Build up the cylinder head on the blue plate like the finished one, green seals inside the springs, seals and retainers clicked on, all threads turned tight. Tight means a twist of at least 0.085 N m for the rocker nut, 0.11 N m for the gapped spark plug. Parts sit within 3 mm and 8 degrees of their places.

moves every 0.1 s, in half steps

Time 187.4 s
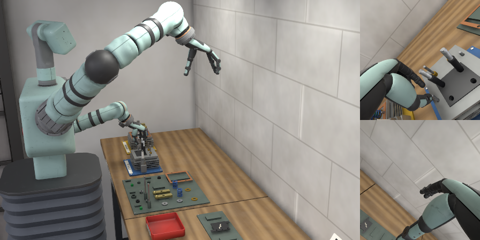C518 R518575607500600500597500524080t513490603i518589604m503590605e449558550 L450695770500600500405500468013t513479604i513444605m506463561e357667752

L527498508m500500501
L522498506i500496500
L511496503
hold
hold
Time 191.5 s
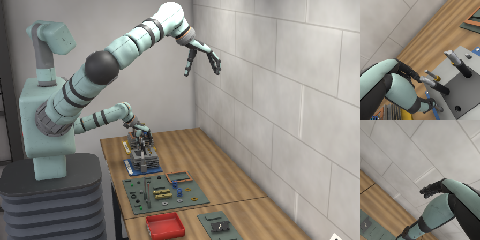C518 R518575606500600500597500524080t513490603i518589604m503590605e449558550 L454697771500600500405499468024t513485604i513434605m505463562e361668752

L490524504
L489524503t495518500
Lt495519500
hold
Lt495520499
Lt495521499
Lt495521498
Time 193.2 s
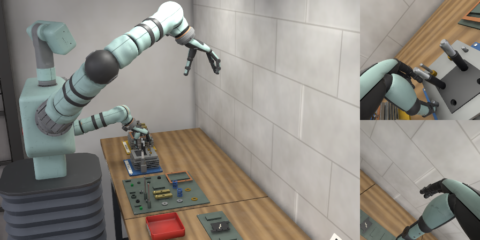C518 R518575607500600500597500524080t513490603i518589604m503590605e449558550 L452700772500600500405500469030t511491604i513434605m505463562e359669750

Lt504493500
Lt504493500
Lt504493500
L500496497t505493500
L496494498t505493500
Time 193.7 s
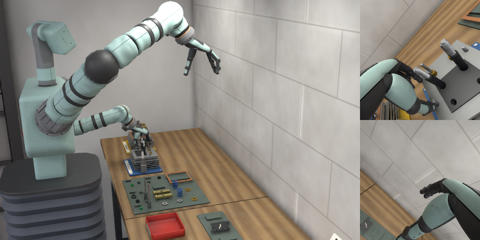C518 R518575607500600500597500524080t513490603i518589604m503590605e449558550 L452700772500600500405500469028t511489604i513434605m505463562e359669751

L494490500500500500500t505493500
L496482498t505494500
L496476496
L492478488
L488484484t501501500
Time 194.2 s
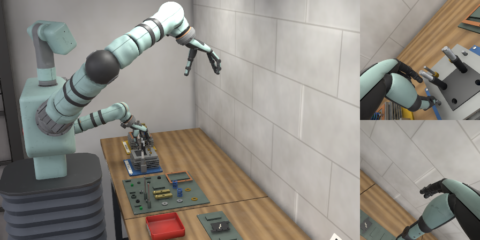C518 R518575607500600500597500524080t513490603i518589604m503590605e449558550 L451696771500600500405500469021t516482605i513434605m505463562e358668752

L490490490t498504500
Lt497505500
Lt497504500
hold
hold
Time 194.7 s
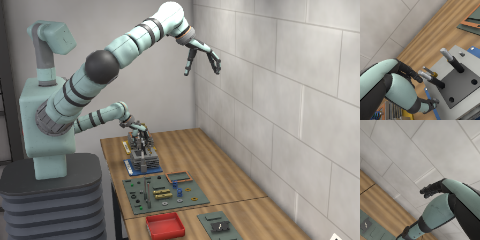C518 R518575607500600500597500524080t513490603i518589604m503590605e449558550 L450695770500600500405500469026t513487605i513434605m505463562e357668752

hold
L497498500
hold
L497498500
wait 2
L513498502
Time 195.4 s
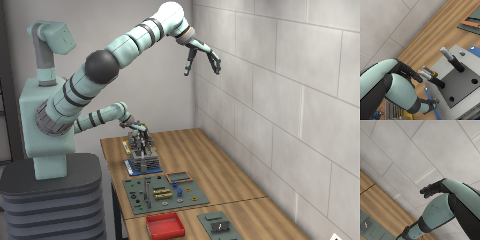C518 R518575607500600500597500524080t513490603i518589604m503590605e449558550 L450696770500600500405500469026t513487605i513434605m505463562e357668751

L524500505
L517504503
L506506500
L497506500
L494504500
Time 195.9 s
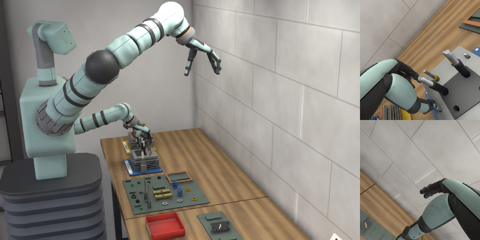C518 R518575607500600500597500524080t513490603i518589604m503590605e449558550 L454697771500600500405500469026t513487604i513434605m505463562e360668752

L494508500
L496512501
L494516503t500502500
L494518503t500503500
L496518504
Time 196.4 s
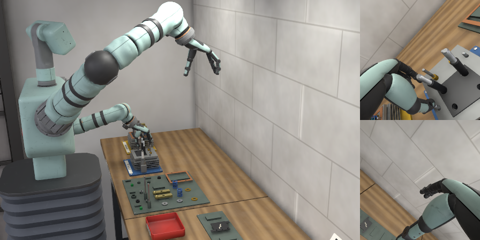C518 R518575606500600500597500524080t513490603i518589604m503590605e449558550 L453697771499600500405500469024t513485603i513434605m505463562e360668752

Lt500505501
hold
Lt500506502
hold
L494518503
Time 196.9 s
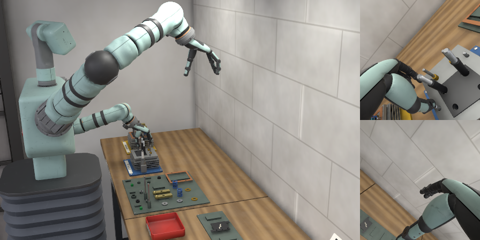C518 R518575606500600500597500524080t513490603i518589604m503590605e449558550 L453697771499600500405499469025t513486604i513434605m505463562e361668752

L493522504t500507501
hold
hold
Lt500508501
hold
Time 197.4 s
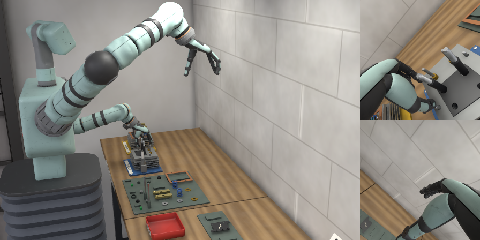C518 R518575606500600500597500524080t513490603i518589604m503590605e449558550 L453698771499600500405499469025t513486605i513434605m505463562e360668752

Lt499509500
L494522505
L493524504
L493524504
Lt499508501
hold
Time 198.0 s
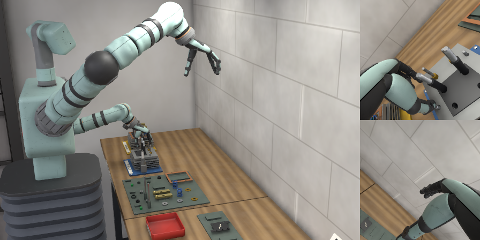C518 R518575606500600500597500524080t513490603i518589604m503590605e449558550 L453698771499600500405499469026t513487604i513434605m505463562e360668752

hold
L494526505t498509501
L496526504
L496528504
hold
L494528505
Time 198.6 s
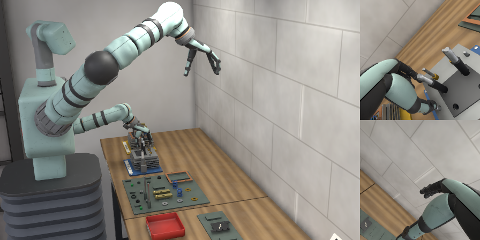C518 R518575606500600500597500524080t513490603i518589604m503590605e449558550 L453698771499600500405499469028t513489605i513434605m505463562e361668752

hold
hold
L494520503
L496512501
L496504501t498507500
L494494500t498506500
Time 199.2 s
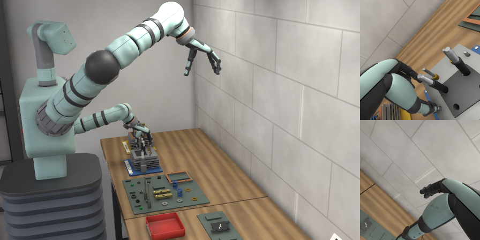C518 R518575607500600500597500524080t513490603i518589604m503590605e449558550 L453698772499600500405499469032t512493605i513434605m505463562e361668752

L487484495t499502499e487502493
L480474491t500497499e485500495
L479472489t501494500
L482478490
L489486494t501496500
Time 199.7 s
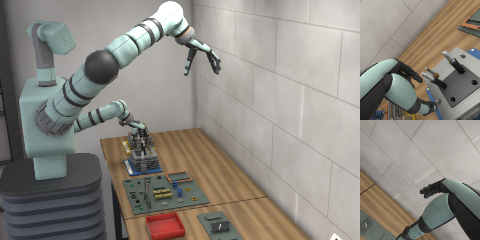C518 R518575607500600500597500524080t513490603i518589604m503590605e449558550 L449693770500600500405500469028t512489605i513434605m505463562e357667752

hold
hold
hold
L499498499
Lt500503501i500496501
Lt500509501i499489501
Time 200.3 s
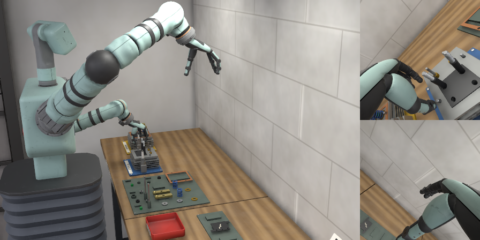C518 R518575607500600500597500524080t513490603i518589604m503590605e449558550 L449693770500600500405500469028t513488605i513433606m505463562e357667752

Lt500517500i500482500
Lt500519498i500482498
hold
Lt500508498
hold
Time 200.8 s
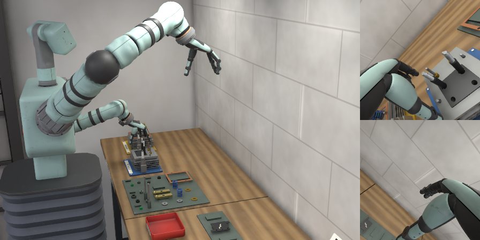C518 R518575607500600500597500524080t513490603i518589604m503590605e449558550 L449693770500600500405500469058t512509604i513413604m505463562e357667752

hold
hold
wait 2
L499478499
L499460496t500493501i500503501
L501466475500502500500t500489499i500508499
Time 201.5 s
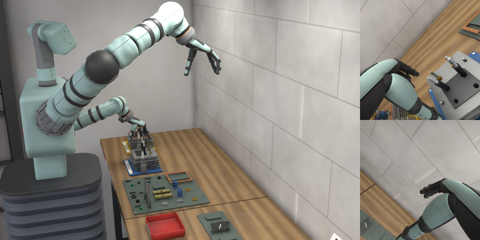C518 R518575607500600500597500524080t513490603i518589604m503590605e449558550 L449688769500600500405500469056t513507604i513414605m505463562e357666754

L503482451500504500500t500486494i500512493
L506492425500504500500t500487488i500511489
L511496407500506500500t500490488i500510487e521524475
L511496398499508501500t501490492i501509492e526528470
L511498396497508500500t501490496i501510496
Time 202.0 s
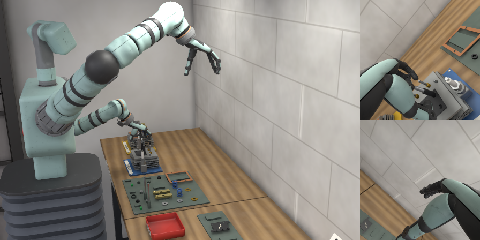C518 R518575607500600500597500524080t513490603i518589604m503590605e449558550 L452687746500600500403500474027t513488591i513434592m505463562e361670749

L511500396499506499500t501490498i501510499
L510500397500506500500t501492500i500503500
L510500397499508501500t500498499i500502499m500500499
L511500398497508500500t499504500i500502500m499500500
L511502398500508500500t500501500i501505500
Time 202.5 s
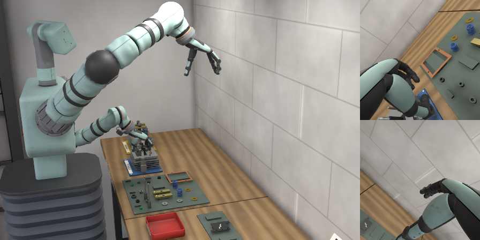C518 R518575607500600500597500524080t513490603i518589604m503590605e449558550 L456688717500600500402500480018t513482590i514441591m505463562e371678738

L510502397500506500500t500498501m500500501
L510502397499506499500t501496500
L510504397499508499500t501496500
L510504397499508501500t501495498i501505498m500500499e538510445
L511504398499508501500t500499500i500500501m500501500e550502469
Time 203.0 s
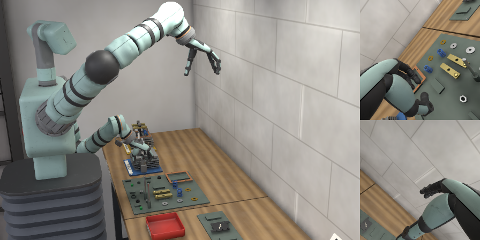C518 R518575607500600500597500524080t513490603i518589604m503590605e449558550 L459689688500600500401500487010t515477590i515446590m505463562e381683721

L511506404497506500500t500498499i500503499m500500499e560492496
L510508414497506500500t500500501i499498501m500500501e562486505
L506508437e544490497
L503508459500504500500
L499504482
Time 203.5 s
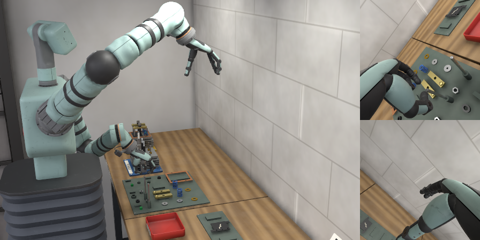C518 R518575607500600500597500524080t513490603i518589604m503590605e449558550 L462692670500600501400500491010t514476591i514445591m505463563e394681718

hold
L497498503497500500500
hold
hold
hold
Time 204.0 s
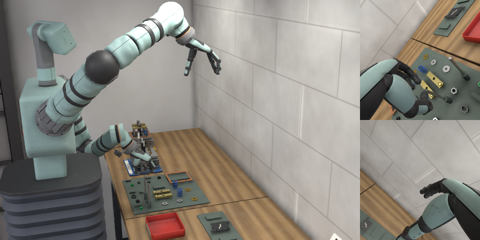C518 R518575607500600500597500524080t513490603i518589604m503590605e449558550 L462692670500600500400500491010t514476591i514445591m505463563e394681718

hold
hold
L496498504
hold
hold
hold
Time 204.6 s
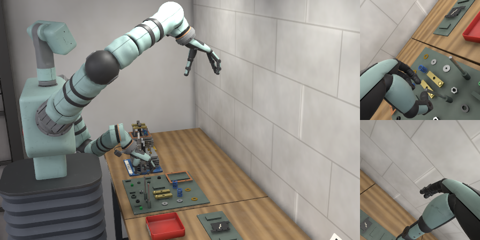C518 R518575607500600500597500524080t513490603i518589604m503590605e449558550 L462692670500600500400500491010t514476591i514445591m505463563e394681718

L501504501
L503514500
L501528501
L499536501
L497524503
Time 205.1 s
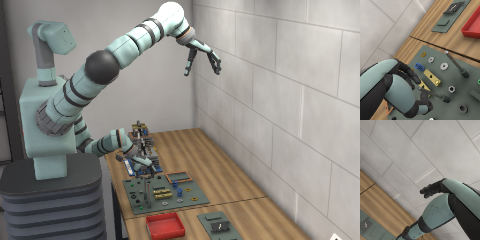C518 R518575607500600500597500524080t513490603i518589604m503590605e449558550 L462698670500600500400500491010t514476591i514445591m505463563e394680721

hold
hold
Lt500497499i500502500
Lt500495499i500505500
Lt500495500
Li501505500
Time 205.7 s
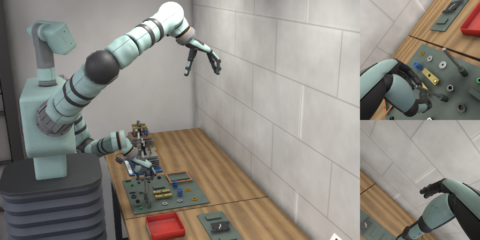C518 R518575607500600500597500524080t513490603i518589604m503590605e449558550 L462699670500600500400500491004t515473590i515448592m505463563e393680722

Li501505500
Li501505500
Lt500498500i500505500
Lt500497500i500505500
Lt500501500i500501500
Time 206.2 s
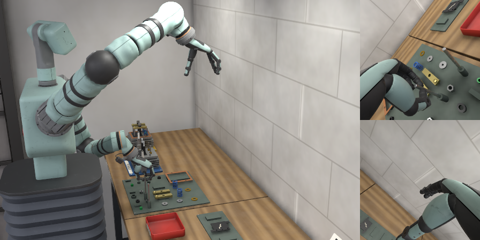C518 R518575607500600500597500524080t513490603i518589604m503590605e449558550 L462699670500600500400500491000t515471591i516454592m505463563e393680722

Lt500499498i500502498m500500498
Lm500500497
Lt501496499i501503499
Lm500500497
hold
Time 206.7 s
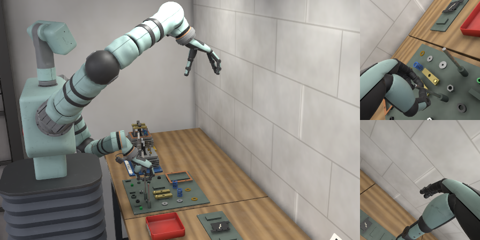C518 R518575607500600500597500524080t513490603i518589604m503590605e449558550 L462699670500600500400500491000t515470591i516455592m505463559e393680722

Li500502499m500500498
L497494500
L497480500
L499464501e509500486
L499456501e512502481
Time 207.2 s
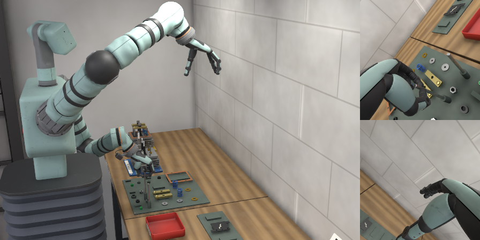C518 R518575607500600500597500524080t513490603i518589604m503590605e449558550 L462694670500600500400500491000t515470591i516455592m505463558e394680720

L497456500e508502476
L497472500
hold
hold
hold
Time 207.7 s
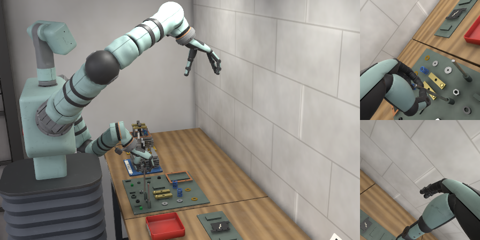C518 R518575607500600500597500524080t513490603i518589604m503590605e449558550 L462690670500600500400500491000t515470591i516455592m505463558e395681717

L498482507501502499500
L498466518500506500500e515494513
L500456541500516500500e523484550
L501452562499526499500e515478574
L499456578499532499500e500472588
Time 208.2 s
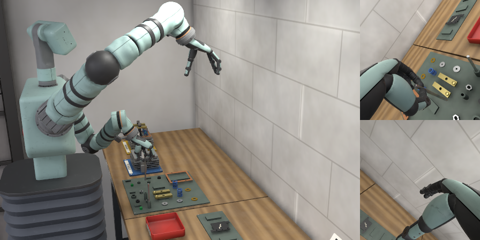C518 R518575606500600500597500524080t513490603i518589604m503590605e449558550 L463680680500600499400501506000t515470591i516455592m505463558e398678726

L497464588499534499500
L495470588497534500500
L493474586497534500500
L492478585499536499500
L489482582500536500500e456466561
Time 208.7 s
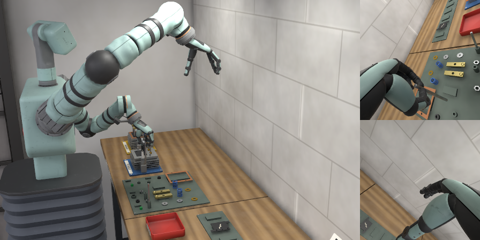C518 R518575607500600500597500524080t513490603i518589604m503590605e449558550 L462673704501600497408502539000t515470591i516455592m505463558e391667752

L488484580500534500500e456470547
L486486582499534499500e458470543
L484488582499536499500e462470539
L482490580500536497500e468470533
L479490580500536497500e471470527
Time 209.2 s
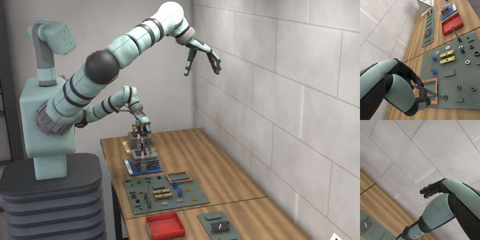C518 R518575607500600500597500524080t513490603i518589604m503590605e449558550 L458670726501600496426504567000t515470591i516455592m505463558e379659763

L478492579499536499500e477472525
L475492579499536499500e482472522
L472496576501536499500e487472521
L471498574501536499500e488472519
L470502576500534497500
